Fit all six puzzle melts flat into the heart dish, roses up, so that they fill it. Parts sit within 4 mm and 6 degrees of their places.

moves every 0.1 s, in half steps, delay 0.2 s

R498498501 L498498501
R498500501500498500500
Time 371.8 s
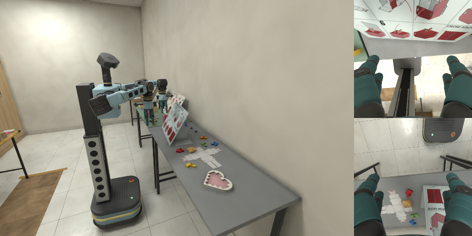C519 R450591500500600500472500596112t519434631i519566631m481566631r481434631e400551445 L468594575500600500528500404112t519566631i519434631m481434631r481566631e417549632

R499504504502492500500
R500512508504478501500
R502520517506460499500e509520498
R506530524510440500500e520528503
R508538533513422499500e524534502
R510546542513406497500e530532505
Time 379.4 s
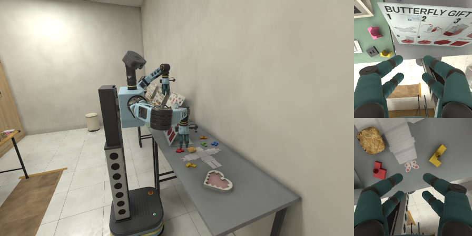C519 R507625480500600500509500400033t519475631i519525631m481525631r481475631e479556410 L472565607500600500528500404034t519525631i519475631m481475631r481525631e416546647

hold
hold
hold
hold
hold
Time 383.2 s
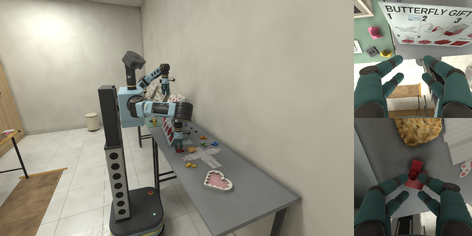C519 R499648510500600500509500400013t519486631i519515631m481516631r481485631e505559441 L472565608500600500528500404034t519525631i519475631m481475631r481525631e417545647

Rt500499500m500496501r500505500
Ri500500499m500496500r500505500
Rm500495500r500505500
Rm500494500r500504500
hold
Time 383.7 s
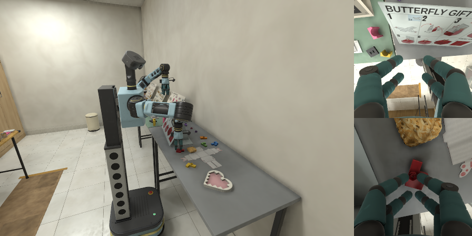C519 R499648510500600500509500400013t519486632i519515631m481509631r481493631e505559441 L472565608500600500528500404034t519525631i519475631m481475631r481525631e417545647

Rt500506498i500492498m500494497r500507497
Rt500511495i500484493m500487492r500515491
Rt500515493i500478490m500481488r500521487
Rt500513494r500520488
Rt500508497i500486494m500487493r500513493
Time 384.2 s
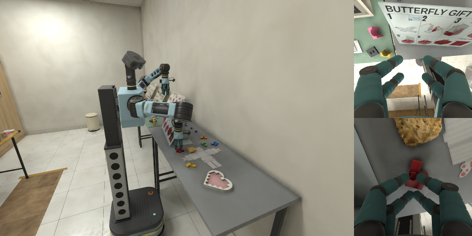C519 R499648510500600500509500400007t519489630i519512631m481507630r481496630e505559441 L472565608500600500528500404034t519525631i519475631m481475631r481525631e417545647

Rt500501500i500496498m500492496r500509496
Rt500502500i500494498m500490496r500510495
Rt500503499i500493497m500488494r500512494
hold
R499500498t500505498i500491496m500486493r500514493
R501480494i500489495m500485492r500515492
R508456485t500506497i500488494m500484491r500516491
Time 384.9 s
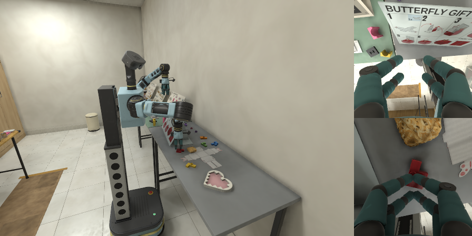C519 R499647510500600500509500400000t519493629i519507629m481507630r481496630e505559441 L472565608500600500528500404034t519525631i519475631m481475631r481525631e417546647

R525438455t500507497i500487494m500482491r500518490
R542438422500502500500t500508496i500486493m500482490r500519489
R555454400500520500500m500481490e437480404
R561472395500540500500e434494410
R561488404500566500500e442506432
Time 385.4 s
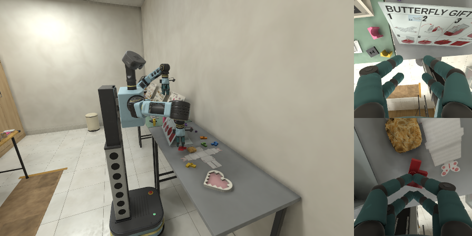C519 R505638500500600501507501400000t519492629i519507629m481507630r481496630e497555428 L472565608500600500528500404034t519525631i519475631m481475631r481525631e417546647

R560496414498586500500e453510449
R558500424498598501500
R556500429498604500500
R556500431498608500500
R556500431498610500500
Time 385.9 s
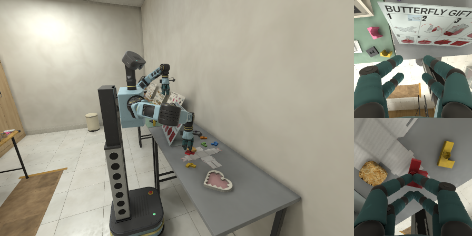C519 R518636483500600501452500413000t519492629i519507629m481506630r481496630e487557416 L472565608500600500528500404034t519525631i519475631m481475631r481525631e417546647

R558498432498610500500
R558498432500610500500e488502491
R558500430498610500500e486498488
R559500426499610498500e491498494
R560500422499610498500
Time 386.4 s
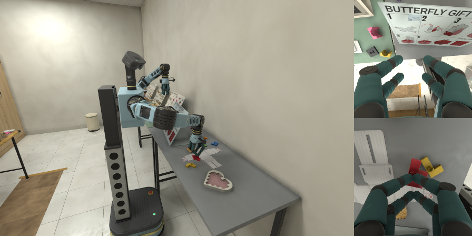C519 R530636469499600500404499473000t519492629i519507629m481506630r481496630e483558413 L472565608500600500528500404034t519525631i519475631m481475631r481525631e417545647

R561498418498608500500
R563500412500606500500
R563502408498602500500
R559506409498594500500
R553508416499580498500
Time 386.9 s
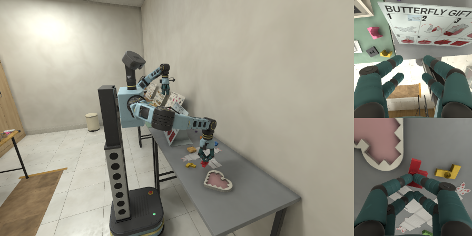C519 R543637452499600500412499547000t519492629i519507629m481506630r481496630e482559412 L472565608500600500528500404034t519525631i519475631m481475631r481525631e417546647

R538518435499558498500
R524524459499536498500
R511522480498518500500
hold
hold
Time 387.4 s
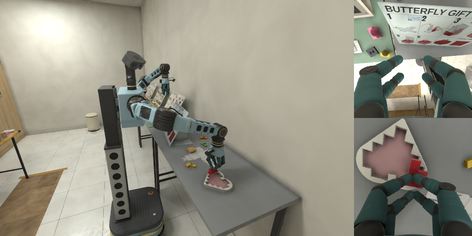C519 R551640439499600500438500579000t519492629i519507629m481506630r481496630e484560414 L472565608500600500528500404034t519525631i519475631m481475631r481525631e417546647

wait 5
R498498501
hold
hold
R496498499500502498500
R493500494503504497500
R492504492503504495500
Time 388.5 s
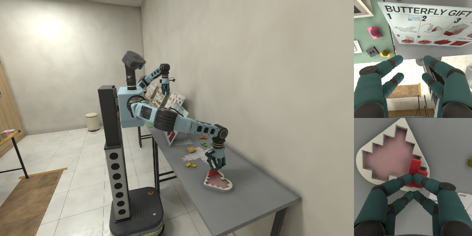C519 R551641439500600499439500579000t519492629i519507629m481506630r481496630e484560414 L472565608500600500528500404034t519525631i519475631m481475631r481525631e417546647

R493508494
R497512497
R498514500
R498514501
R498512501500502502500
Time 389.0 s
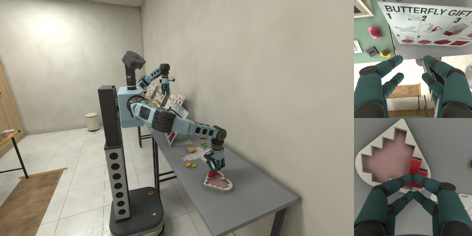C519 R551643438502600501440500580000t519492629i519507629m481506630r481496630e482561412 L472565608500600500528500404034t519525631i519475631m481475631r481525631e417546647

R497512503
R495510503499500504500
hold
R498502501
hold
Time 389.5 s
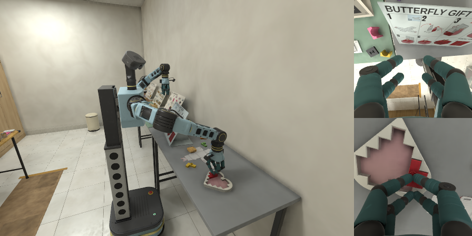C519 R550645438500600500441500580000t519492629i519507629m481506630r481496630e484561413 L472565608500600500528500404034t519525631i519475631m481475631r481525631e417546647

hold
hold
R498500500t500507497i500487493m500483491r500517490
Rt500499500i500497498m500494496r500505496
Rt500488502i500511501m500510500r500488500
Rt500483502i500518502m500518501r500480501
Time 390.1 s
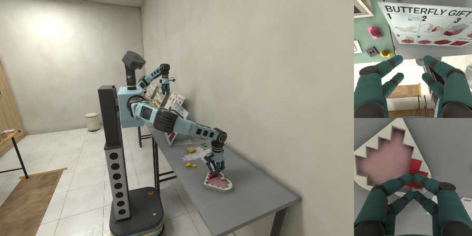C519 R550646438500600500440500580000t519492629i519507629m481507630r481495630e484561414 L472565608500600500528500404034t519525631i519475631m481475631r481525631e417546647

Rt500482502i500519502r500481501
R498494501t500491501i500512502
R495478503500496500500t500498500i500505501e496490499
R489460510498490500500e489488493
R471456528500468498500m500501500e481488487
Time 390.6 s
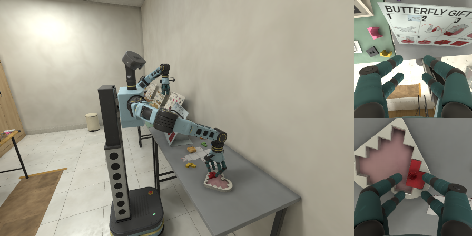C519 R550645439500600500440499580034t519474631i519525631m481524631r481476631e484561414 L472565608500600500528500404034t519525631i519475631m481475631r481525631e417545647

R451462550500446500500
R432474566500422500500
R424484574500408500500
R420492575500400500500
R418498573500398500500
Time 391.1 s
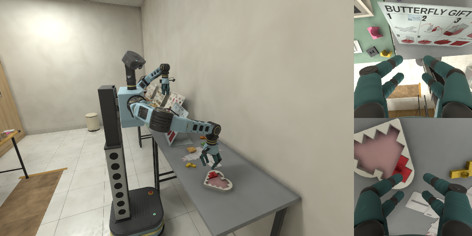C519 R541638448501600500414501552034t519475631i519525631m481525631r481475631e478560410 L472565608500600500528500404034t519525631i519475631m481475631r481525631e417545647

R417502570500396502500
R418506566500398502500
R421512563500406502500
R429520555502418500500
R447528541502438500500
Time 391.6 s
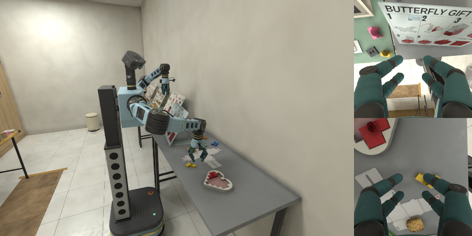C519 R523639463501600499403500476034t519475631i519525631m481525631r481475631e476561408 L472565608500600500528500404034t519525631i519475631m481475631r481525631e417545647

R465532526502458500500
R481526512500476502500
hold
hold
hold
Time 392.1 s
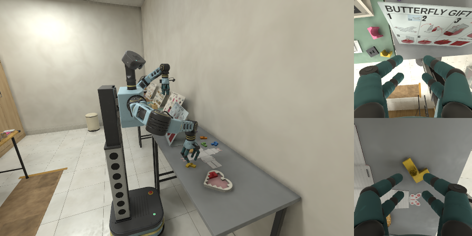C519 R517644468500600500412500452034t519475631i519525631m481525631r481475631e477562409 L472565608500600500528500404034t519525631i519475631m481475631r481525631e417545647

hold
R498510500t500504500i500494500m500495500r500505500
R498522500
R498526500t500504500i500494500m500495500
R498520500502500499500t500504500i500494500m500495500r500505500
Rt500504500i500494500m500495500r500504500
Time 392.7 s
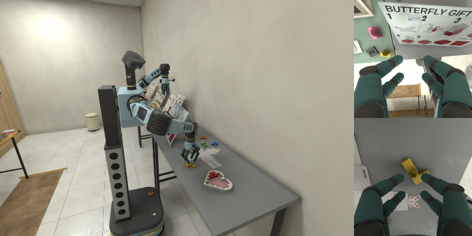C519 R517647468500600500412500452024t519479631i519520631m481520631r481479631e478562409 L472565608500600500528500404034t519525631i519475631m481475631r481525631e417545647

Rt500504500i500494500m500495500r500504500
Rt500504500i500494500m500495500r500504500
Rt500504500i500494500m500495500r500504500
Rt500504500i500494500m500495500r500504500
Rt500499500i500500499m500495500r500504500
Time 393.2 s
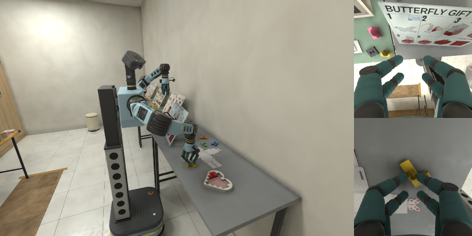C519 R517648468500600501412500452012t519484631i519513632m481514631r481485631e478563409 L472565608500600500528500404034t519525631i519475631m481475631r481525631e417545647

Ri500500499m500495500r500504500
Rm500495500r500504500
Rm500495500r500504500
Rr500504500
Rr500504500
